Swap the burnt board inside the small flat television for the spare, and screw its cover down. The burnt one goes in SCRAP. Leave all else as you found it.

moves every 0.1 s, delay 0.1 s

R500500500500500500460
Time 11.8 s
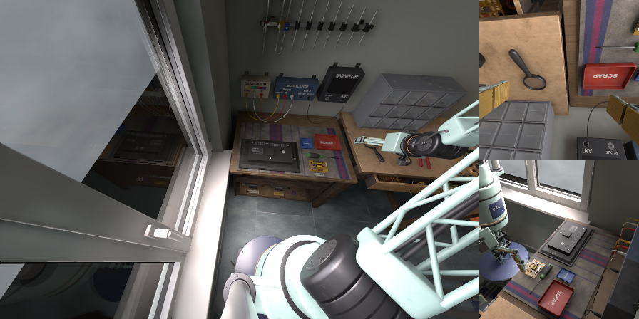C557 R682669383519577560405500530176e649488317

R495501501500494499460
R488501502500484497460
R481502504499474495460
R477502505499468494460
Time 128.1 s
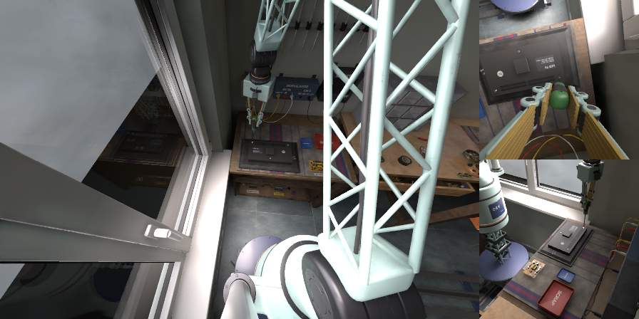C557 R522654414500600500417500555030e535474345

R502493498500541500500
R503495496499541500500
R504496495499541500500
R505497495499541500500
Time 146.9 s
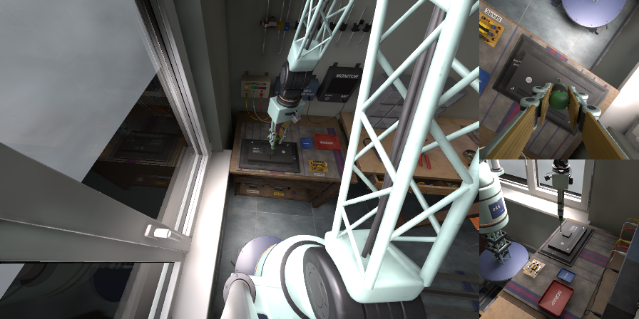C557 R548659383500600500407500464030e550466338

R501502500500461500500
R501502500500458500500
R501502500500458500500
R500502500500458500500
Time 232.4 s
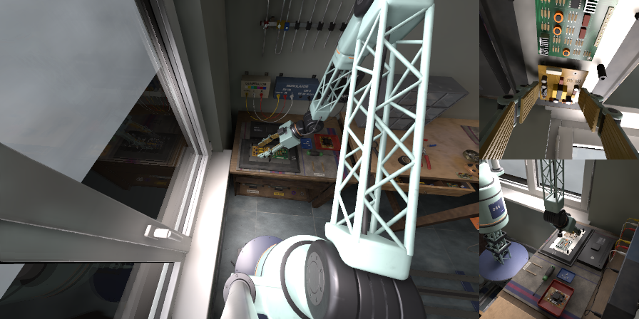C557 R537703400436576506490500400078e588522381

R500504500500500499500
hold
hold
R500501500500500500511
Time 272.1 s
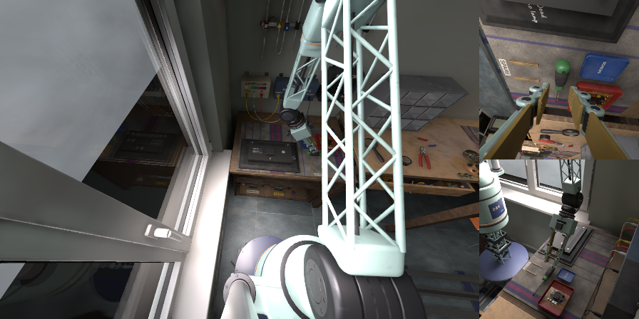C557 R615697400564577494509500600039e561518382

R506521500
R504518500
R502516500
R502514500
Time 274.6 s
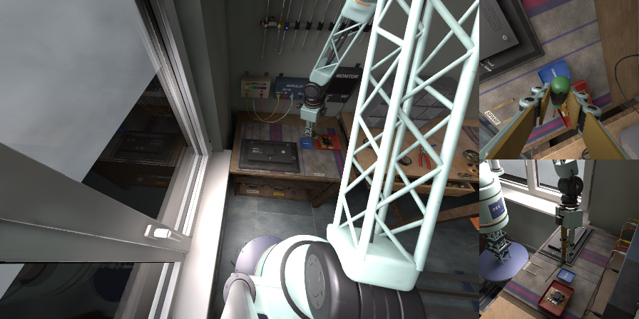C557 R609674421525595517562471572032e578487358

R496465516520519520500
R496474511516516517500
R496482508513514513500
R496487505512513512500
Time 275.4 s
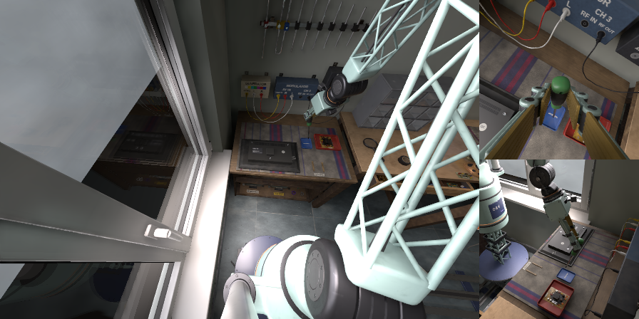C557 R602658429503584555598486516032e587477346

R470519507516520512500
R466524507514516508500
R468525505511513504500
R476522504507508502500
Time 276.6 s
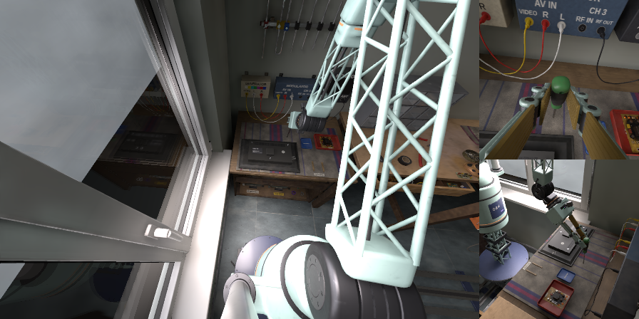C557 R585673433511567573599499485032e574498368

R500503501490500502500
R500502500488500503500
R500503500490500502500
R500503500489500502500
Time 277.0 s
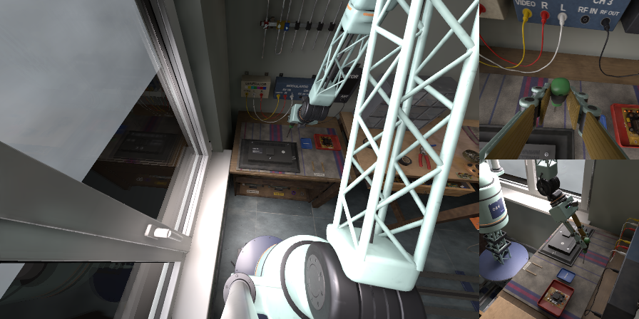C557 R585672434509579561599501485032e574489361

R499503499486500502500
R500504501485500502500
R500504500484499502500
R500504501485499502500
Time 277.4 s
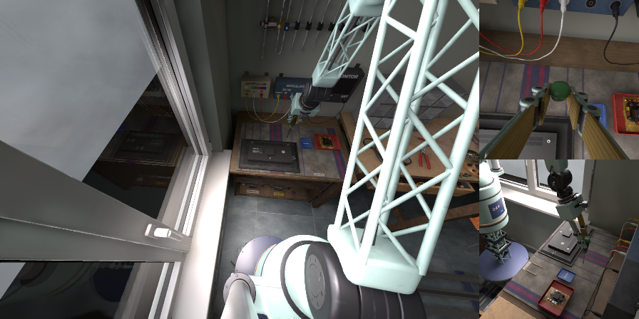C557 R585672435505592540599501485031e573485358

R500504501484500502500
R500505501484500502500
R502505501484500503500
R501505499486499502500
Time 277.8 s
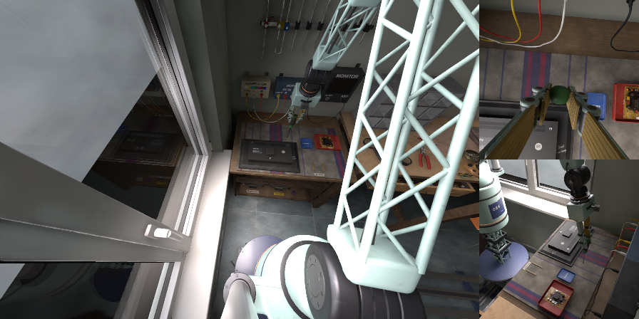C557 R585672436502598518599501485031e573488360

R501505500487500502500
R501505500488500502500
R501505500490500501500
R500505498493500501500
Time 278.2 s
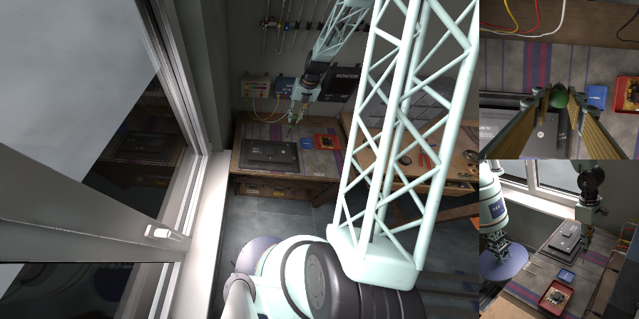C557 R585672437500600503599500485031e574493364

hold
hold
R500491498
R501477498498499501500
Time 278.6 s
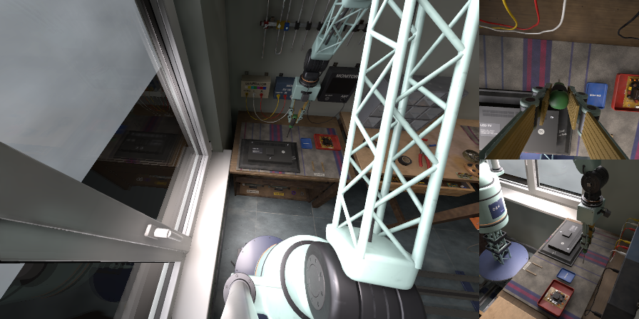C557 R585671436500600501599500485030e574493364

R501462498499498500500
R500461498500494500500
R498471496499481500500
R498484493499467500500
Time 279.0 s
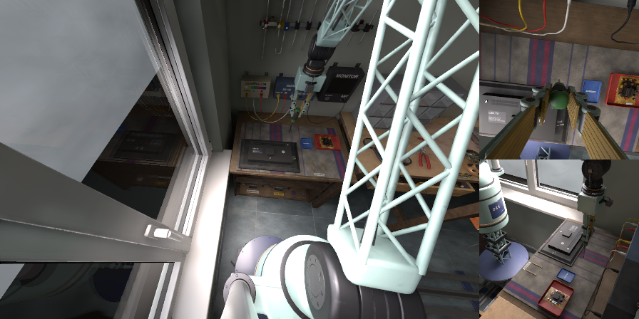C557 R585656436500600501600500498030e573484357

R498491492499461500500
R497492490500459500500
R497492489500460500500
R496493487500460500500
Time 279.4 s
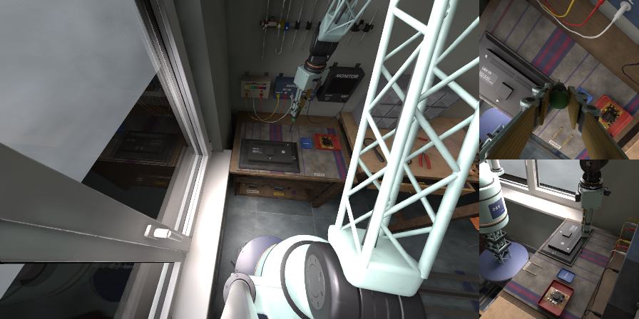C557 R583652431500600501583500555030e572480353

R496495483499460500500
R495497481499460500500
R495497478499460500500
R494498477499460500500
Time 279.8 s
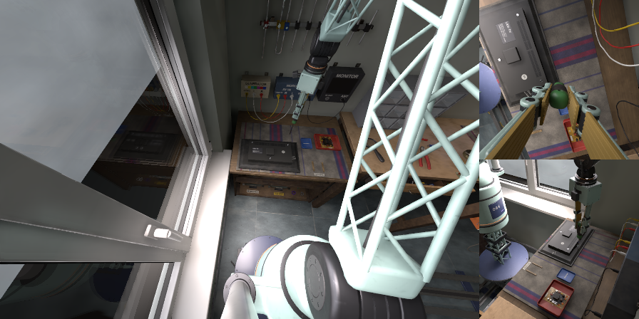C557 R581651423500600500537500593030e570475348

R494501477499460500500
R495501479499460500500
R496502481499460500500
R497503483499459500500
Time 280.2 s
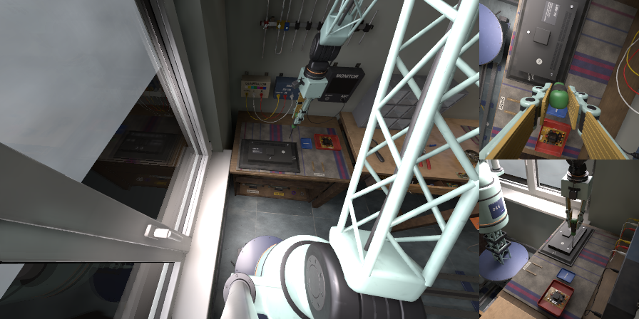C557 R579651414500600500478500597030e569472344

R498504486499460500500
R498504489499460500500
R499505492499461500500
R499505492499463500500
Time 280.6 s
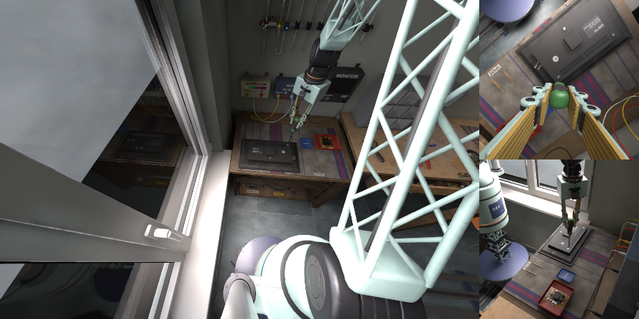C557 R578653409500600500426500568030e569471343

R499504493500470501500
R499503495500479501500
R500501498500489500500
hold
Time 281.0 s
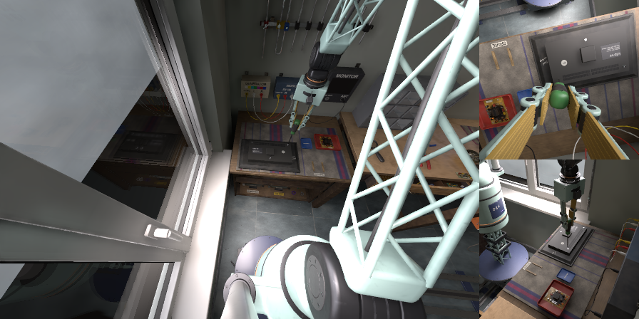C557 R578655407500600500408500540030e569471343

hold
hold
R502503504
R503506506
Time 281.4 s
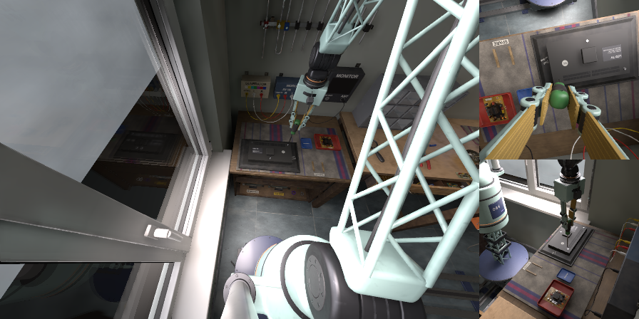C557 R578655408500600500408500540030e569472344

R502508505
R501506501
R500506500501503500500
R500506500501508500500
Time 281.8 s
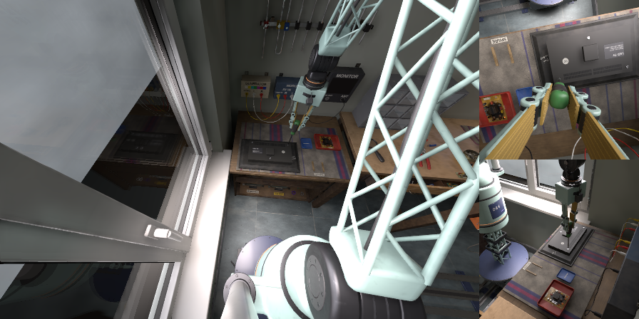C557 R579658409500600500408500540030e570473346

R499504500500521500500
R499503500500534500500
R499503500500540500500
R499503500500541500500
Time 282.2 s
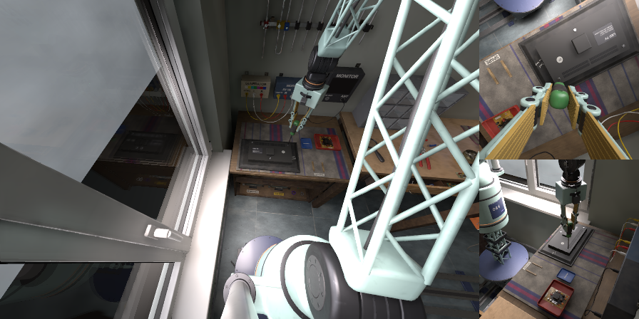C557 R579658409500600500434500576030e570474347

R499503501500542500500
R499503501500541500500
R499503501500541500500
R500503501500542500500
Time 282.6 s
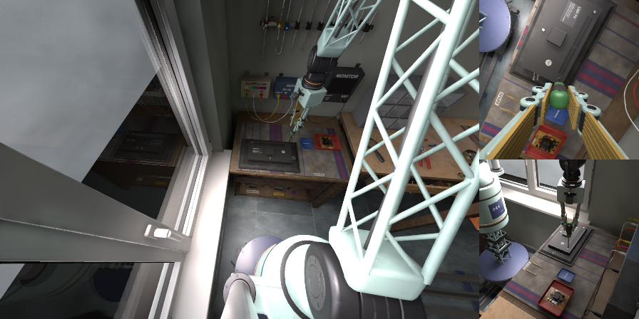C557 R578658409500600500491500600030e569474347

R500503501500541500500
R500503501500541500500
R500503500501542500500
R500503501500542500500
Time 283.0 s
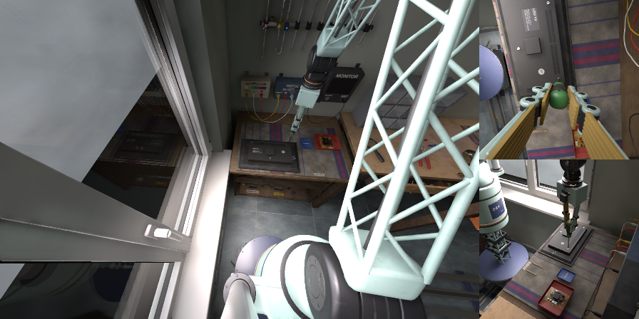C557 R578658410501600500550500586030e569474347

R500503501500541501500
R500503501500541501500
R501503500501541500500
R501503501501542500500
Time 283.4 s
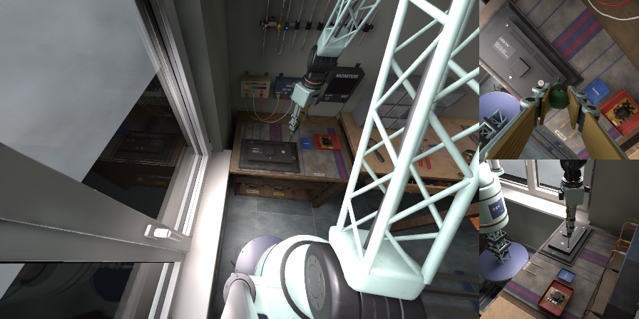C557 R579658410500600500591500542030e570475347

R501503501500542500500
R501503501500542500500
R501503500501541500500
R501503500501541500500
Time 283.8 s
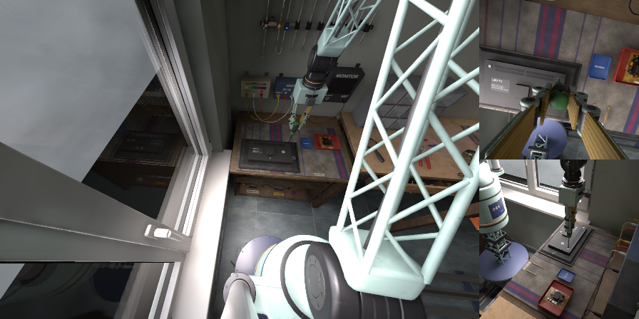C557 R579659410500600500598500481030e570475347

R501503500500541500500
R501503500500542500500
R501503500501542500500
R501503499501541500500
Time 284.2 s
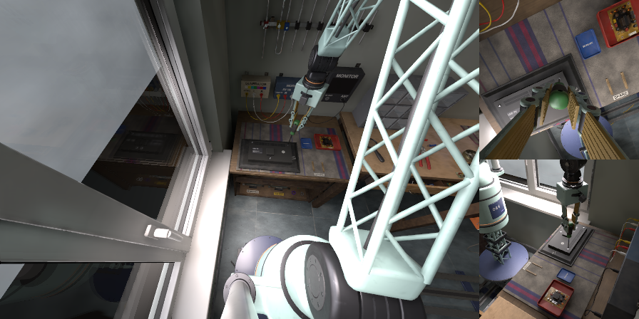C557 R579659410500600500569500428030e570475347

R501503500500541500500
R501503500500542500500
R501503499501542500500
R501503499501541500500
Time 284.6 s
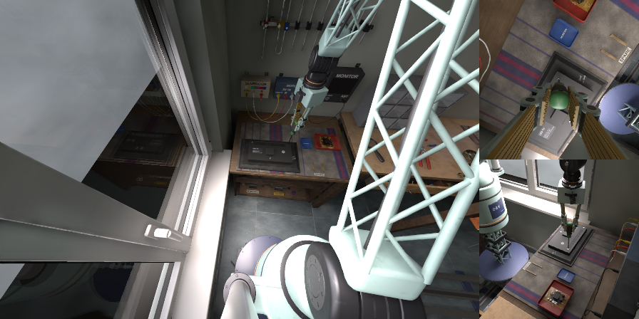C557 R580659410500600500515500401030e571475347

R500503499500542500500
R500503499500542500500
R500503499501541500500
R500503499501532500500
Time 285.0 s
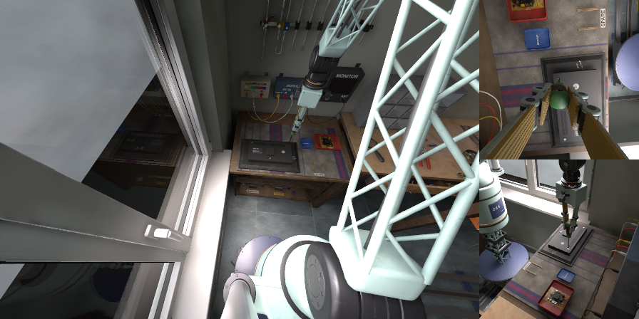C557 R580659409500600500455500411030e571474347

R500503500500516500500
hold
hold
hold
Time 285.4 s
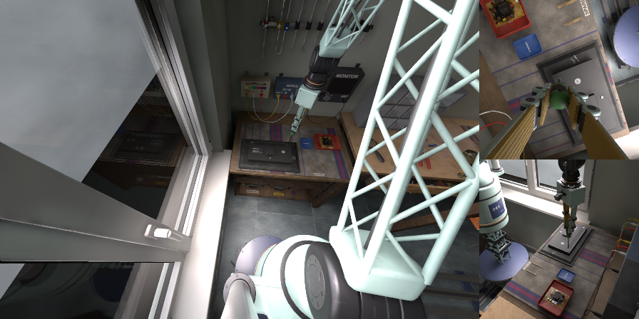C557 R580659409500600500443500418030e571474347

R500499500
R500496500500498500500
R500495500500483500500
R500497501500467500500
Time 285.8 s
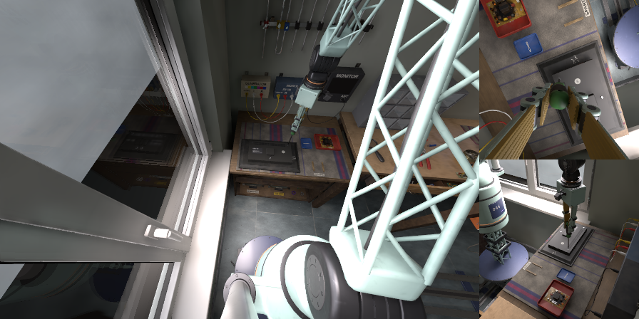C557 R580657409500600500451500413030e571474346

R500499501500459500500
R500500501500459500500
R500500501500459500500
R499500502500459500500
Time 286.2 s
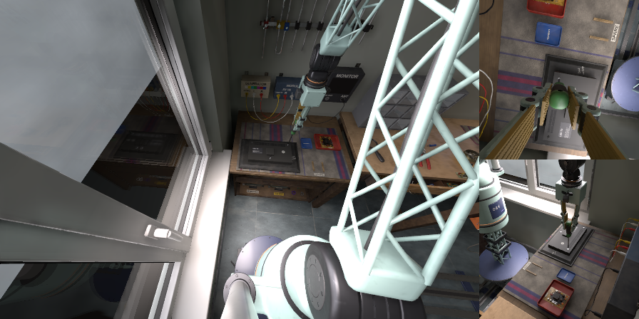C557 R580657410500600500503500400030e571474346

R499500501500459500500
R499499501501459500500
R500500501501459500500
R499500501500459500500
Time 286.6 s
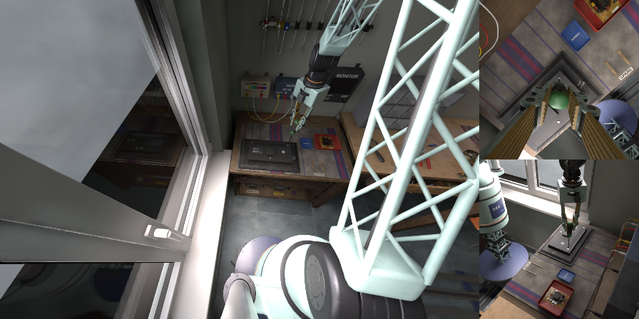C557 R579657410500600500567500425030e570474346

R499500500500459500500
R499499500500459500500
R499499500500459500500
R499500500500459500500
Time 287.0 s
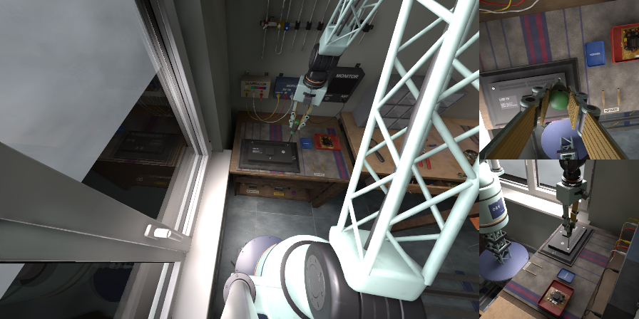C557 R579657410500600500598500478030e570474346

R499500500500458500500
R499500500500458500500
R499500500500459500500
R499500499500459500500
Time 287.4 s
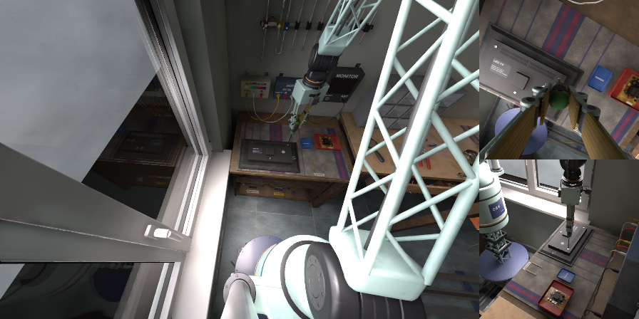C557 R579657410500600500592500539030e570474346

R499499499500458500500
R499500499500458500500
R500500499500459500500
R500500499500459500500
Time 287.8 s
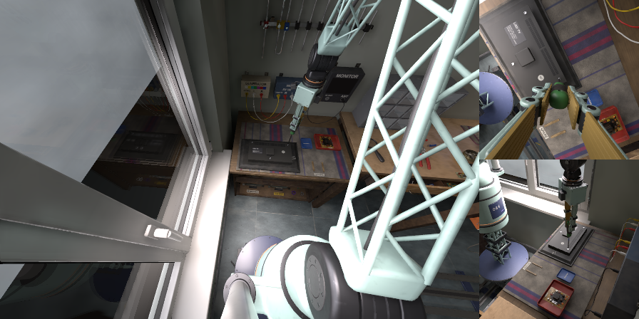C557 R578657410500600500551500586030e570474346

R500500499500459500500
R500500499500458500500
R500500499500458500500
R500499498501459500500
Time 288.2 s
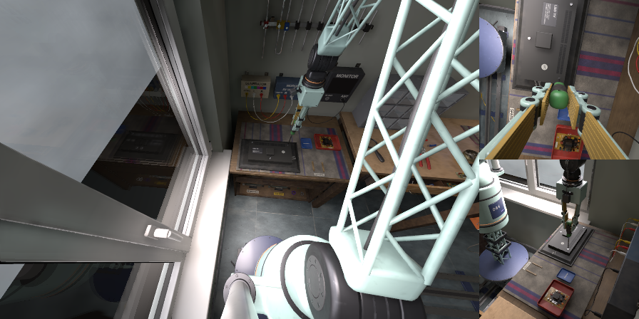C557 R578657409500600500491500600030e569474346

R500500498501459500500
R501500499500459500500
R501500500499458500500
R501500499499459500500
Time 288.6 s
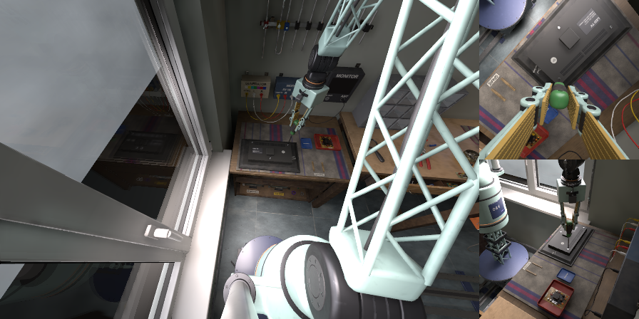C557 R578657409500600500435500576030e570473346

R501501499500459500500
R501503500501469500500
R501505500500489500500
R500505500500510500500
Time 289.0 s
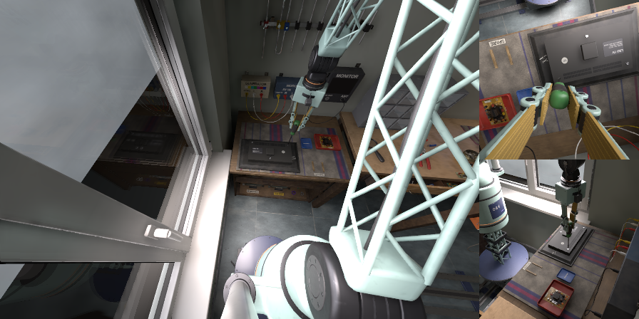C557 R579658409500600500410500543030e570474347

R499503500500528500500
R499502500500538500500
R499502500500542500500
R499502501500542500500
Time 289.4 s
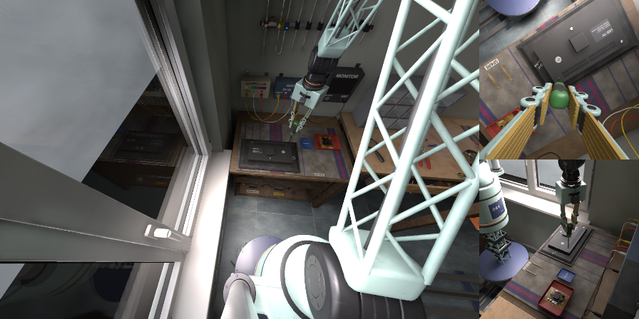C557 R579659409500600500441500581030e570474347

R499502501500542500500
R499502501500542500500
R500502501500542500500
R500502501500542500500
